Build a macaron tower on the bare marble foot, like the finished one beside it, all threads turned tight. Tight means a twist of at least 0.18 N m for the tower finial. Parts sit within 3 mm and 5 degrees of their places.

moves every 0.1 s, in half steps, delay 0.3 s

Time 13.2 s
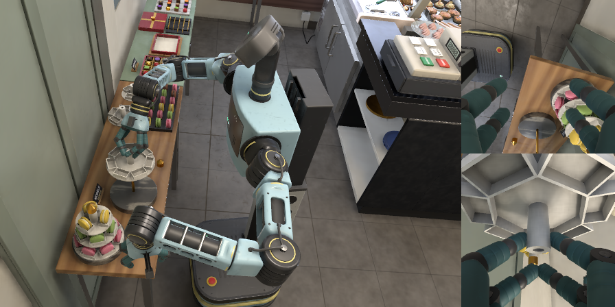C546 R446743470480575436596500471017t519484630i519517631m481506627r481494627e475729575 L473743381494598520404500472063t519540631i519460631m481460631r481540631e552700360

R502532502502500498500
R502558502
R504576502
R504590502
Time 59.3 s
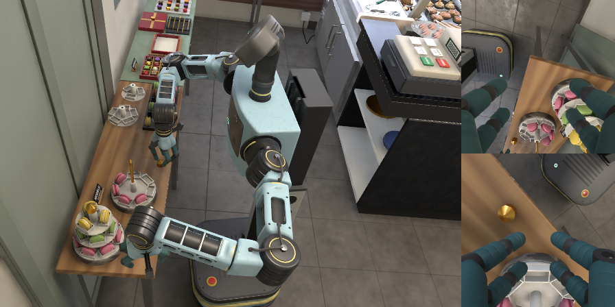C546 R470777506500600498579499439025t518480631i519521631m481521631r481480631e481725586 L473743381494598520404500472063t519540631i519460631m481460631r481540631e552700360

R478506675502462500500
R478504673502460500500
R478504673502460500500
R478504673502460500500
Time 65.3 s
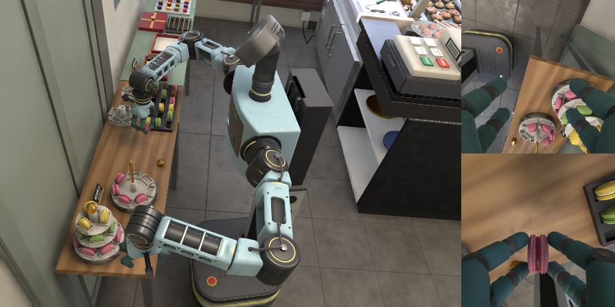C546 R447774529500600501532499595017t518483631i519517631m481516631r481483631e484719593 L473743381494598520404500472063t519540631i519460631m481460631r481540631e551700360

R490522349498456502500
R496524367498474502500
R502522398
R505516438498496502500
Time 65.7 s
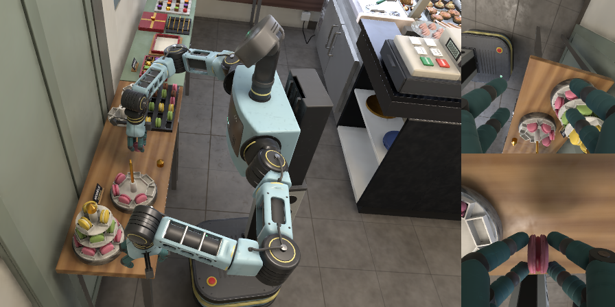C546 R445777505500600500495500600017t518483631i519517631m481516631r481483631e472723573 L473743381494598520404500472063t519540631i519460631m481460631r481540631e551700360

hold
hold
hold
hold
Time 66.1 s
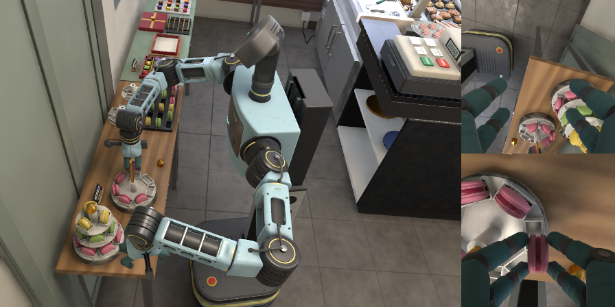C546 R445780488500600500486500599017t518483631i519517631m481516631r481483631e468726561 L473743381494598520404500472063t519540631i519460631m481460631r481540631e552700360

hold
hold
hold
R502500506
hold
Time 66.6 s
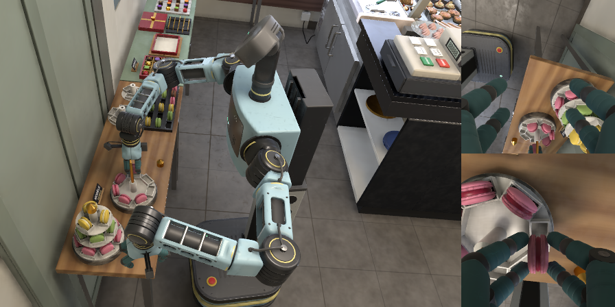C546 R445780488500600500487500599017t518483631i519517631m481516631r481483631e468726561 L473743381494598520404500472063t519540631i519460631m481460631r481540631e552700360

hold
hold
hold
R498512502
R496524502500498500500
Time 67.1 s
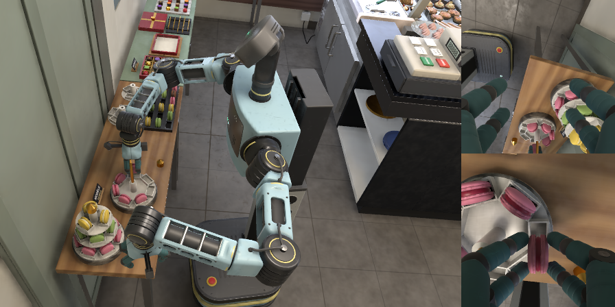C546 R445780488500600500487500599017t518483631i519517631m481516631r481483631e469726561 L473743381494598520404500472063t519540631i519460631m481460631r481540631e552700360

R496532502
R498532502
R500528502500500500500
R502522502
R502512502
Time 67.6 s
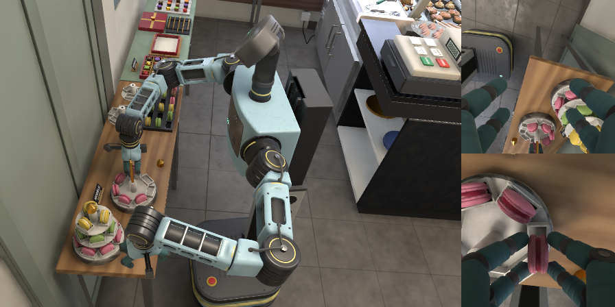C546 R444784488500600500486500599017t518483631i519517631m481516631r481483631e469727561 L473743381494598520404500472063t519540631i519460631m481460631r481540631e552700360

hold
hold
hold
R502498502t500502499i500498499m500498499r500502499
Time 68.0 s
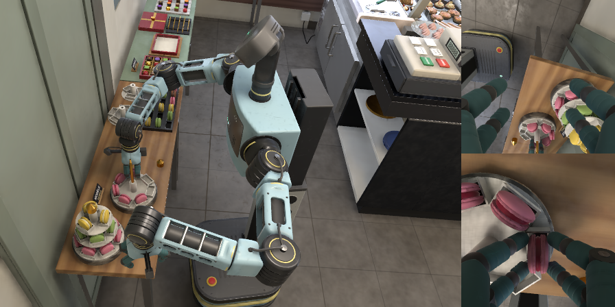C546 R444788488500600500486500599017t518483631i519517631m481516631r481483631e469728560 L473743381494598520404500472063t519540631i519460631m481460631r481540631e552700360

R502496502t500499500i500499500m500499500r500499500
Rt500498500i500502500m500502500r500498500
R502492502t500497500i500503500m500503500r500497500
R502476504m500503500
R501456510m500503500
R498444524
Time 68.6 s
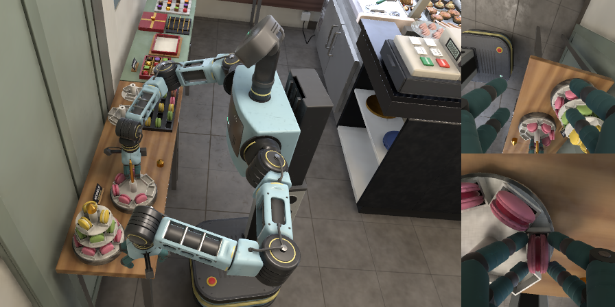C546 R444787488500600500486500599020t519482631i519518631m481518631r481482631e469728560 L473743381494598520404500472063t519540631i519460631m481460631r481540631e552700360

R499444544500502500500m500501500
R506458577500508498500
R516472608500518498500
R524484632500536498500
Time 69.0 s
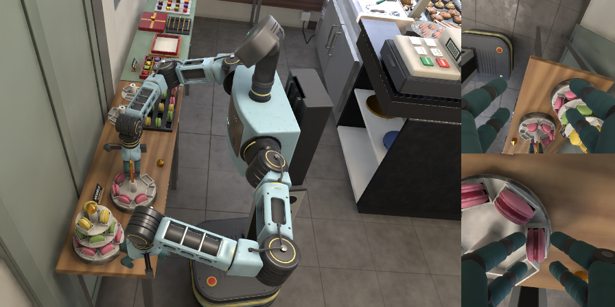C546 R444781490500600500486500599024t519480631i519520631m481521631r481480631e469725564 L473743381494598520404500472063t519540631i519460631m481460631r481540631e552700360

R531490645502552500500
R533496645502564500500
R535500643502570498500
R533502639500572498500
